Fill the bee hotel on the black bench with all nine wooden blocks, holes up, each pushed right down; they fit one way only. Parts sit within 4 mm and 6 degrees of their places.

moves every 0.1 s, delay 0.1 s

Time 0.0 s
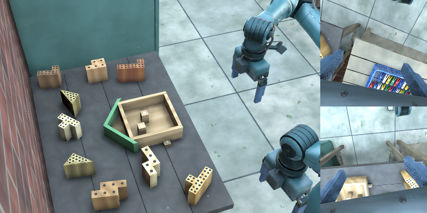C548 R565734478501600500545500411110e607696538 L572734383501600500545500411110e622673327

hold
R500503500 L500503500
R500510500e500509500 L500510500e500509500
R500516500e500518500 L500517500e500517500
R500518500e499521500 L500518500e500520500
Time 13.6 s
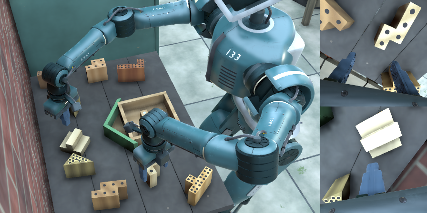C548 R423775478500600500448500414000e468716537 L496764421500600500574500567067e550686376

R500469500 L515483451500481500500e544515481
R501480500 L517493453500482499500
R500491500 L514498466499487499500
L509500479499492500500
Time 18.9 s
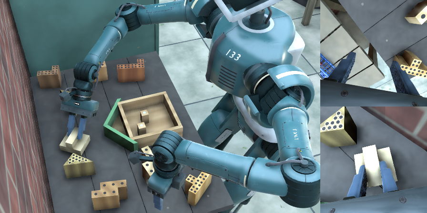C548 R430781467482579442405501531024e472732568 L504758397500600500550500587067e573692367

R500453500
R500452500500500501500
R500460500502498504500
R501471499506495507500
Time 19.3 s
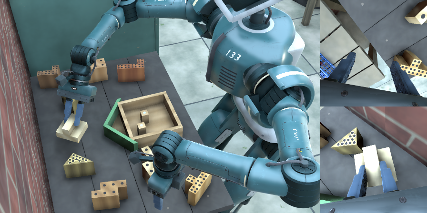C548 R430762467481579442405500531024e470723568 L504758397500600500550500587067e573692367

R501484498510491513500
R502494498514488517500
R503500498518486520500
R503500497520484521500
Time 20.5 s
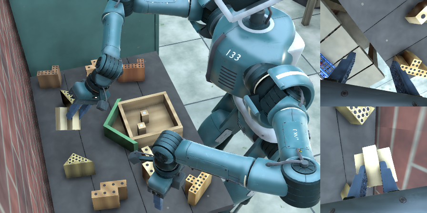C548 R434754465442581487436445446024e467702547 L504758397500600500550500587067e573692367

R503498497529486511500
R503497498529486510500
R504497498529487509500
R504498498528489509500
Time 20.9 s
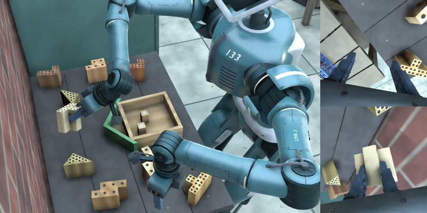C548 R435753464430571505461467414024e470696534 L504758397500600500550500587067e573693367

R504504498523491507500
R503512498518494504500
R502526499511497502500
R501538499505498501500
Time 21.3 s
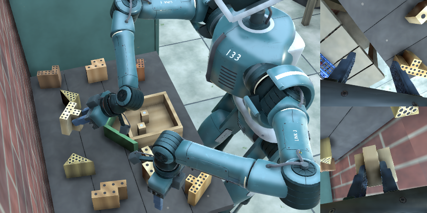C548 R436755463421559518475496403024e474695523 L504758397500600500550500587067e573693367

R500544500
R500543500
R501532500
R501520500
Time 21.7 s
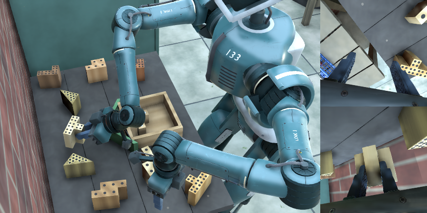C548 R436772463420558519477500403024e474705518 L504758397500600500550500587067e573693367

R500509500
hold
hold
hold
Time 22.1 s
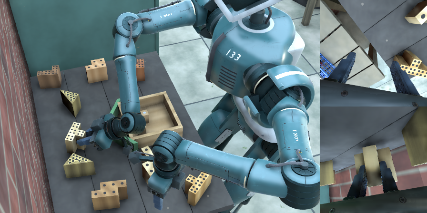C548 R436778463421558519477500403024e474708517 L504758397500600500550500587067e573693367

hold
R500503500500500499500
R500507500499500498500
R500509500499500497500
R500508500499500497500
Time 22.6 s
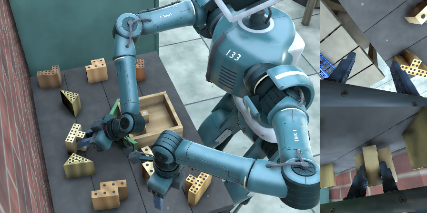C548 R436780463422560518477500403024e474709518 L504758397500600500550500587067e573693367

R500508500
R500507501
R500505500
hold
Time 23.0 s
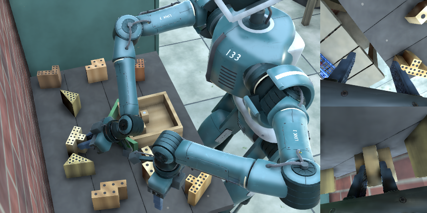C548 R436783463423561518477500403024e474711518 L504758397500600500550500587067e573693367

hold
L500501500
R500502500499500499515
hold
hold
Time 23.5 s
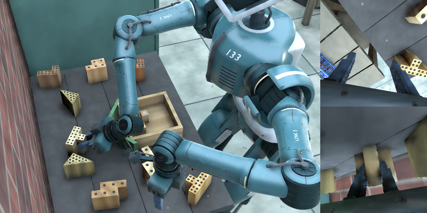C548 R436783463423562518477499403028e474711518 L504758397500600500550500587067e573694367

R500500500
hold
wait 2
R500494500
R500487500
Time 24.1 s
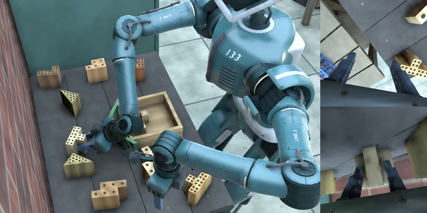C548 R436783463424562518477499403039e474711518 L504758397500600500550500587067e573694367

R500476500
R500466500
R500460500
R500460500500500499500
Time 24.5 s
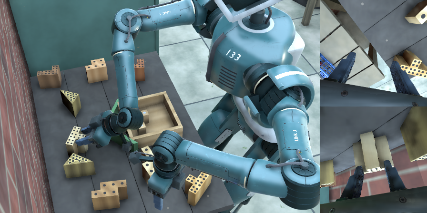C548 R436776463424562518477499403039e473705520 L504758397500600500550500587067e573694367

R501468500499500493500
R502478500497500487500
R503490500495500479500
R505499499493500472500
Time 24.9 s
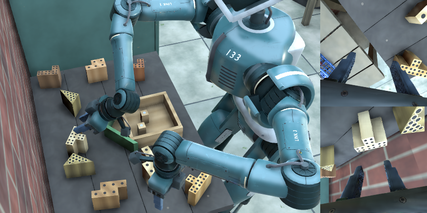C548 R437760463430570516477499403039e473697525 L504758397500600500550500587067e573694367

R507505499492500466500
R508505498492500464500
R508504498492500468500
R507502498493500473500
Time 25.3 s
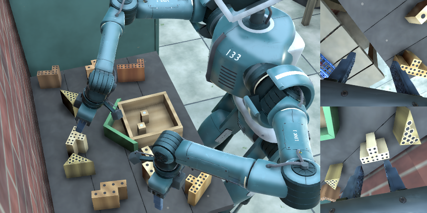C548 R440760462470595507477500403039e470700532 L504758397500600500550500587067e573694367

R505501499496500481500
R503500499497500489500
R502500500499500495500
hold
